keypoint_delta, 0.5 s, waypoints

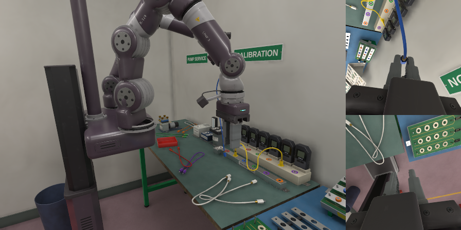R 163 236 555, 1 100 0, 32 -1 -95, 23. L 270 43 958, 63 77 -2, 58 -45 68, 13. Base. Camera 533, -1 25 97, 100 5 0

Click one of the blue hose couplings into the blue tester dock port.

R500500500499500500499500500 L523597481493506496500501535
